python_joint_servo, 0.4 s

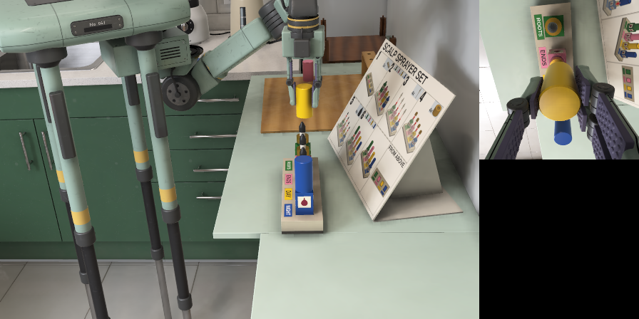R joints 35 124 77 70 -120 -112 9, 339 -507 1129, 0 1 -100, 84 -55 -1, 34. Torso joints 603. Base. Camera -245 -1577 1585, 33 83 -44, 91 -40 -7
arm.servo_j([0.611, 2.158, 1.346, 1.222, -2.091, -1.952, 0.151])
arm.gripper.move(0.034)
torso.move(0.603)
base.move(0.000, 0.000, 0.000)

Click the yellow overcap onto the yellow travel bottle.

arm.servo_j([0.865, 2.120, 1.452, 0.988, -1.991, -1.953, 0.185])
arm.gripper.move(0.000)
